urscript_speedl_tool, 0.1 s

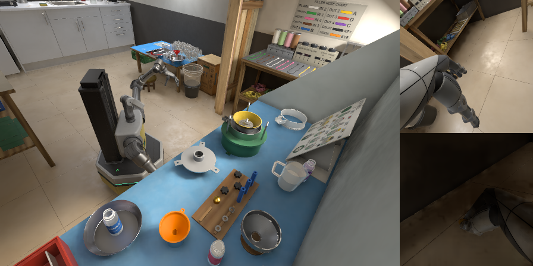R 289 1425 484, 78 62 -12, -15 -1 -99, 0, tips 18 46 134, 18 58 135, 7 49 68, -11 47 60. L -224 867 1736, 0 100 0, -99 0 -17, 104, tips 9 10 133, 25 -112 135, 7 -113 135, -11 -113 131. Base. Camera 1464, 4 65 76, 100 -7 0

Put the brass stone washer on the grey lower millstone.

speedl(in_tool([0.015, 0.002, -0.013, 0.00, 0.00, 0.00]), a=5) # right
rq_move(255) # right
set_thumb([0.000, 0.000, 0.000]) # right
set_index([0.000, 0.000, 0.000]) # right
set_middle([0.000, 0.000, 0.000]) # right
set_ring([0.000, 0.000, 0.000]) # right
speedl(in_tool([0.000, 0.000, 0.000, 0.00, 0.00, 0.00]), a=5) # left
rq_move(0) # left
set_thumb([0.000, 0.000, 0.000]) # left
set_index([0.000, 0.000, 0.000]) # left
set_middle([0.000, 0.000, 0.000]) # left
set_ring([0.000, 0.000, 0.000]) # left
set_base([0.000, 0.000, 0.00])
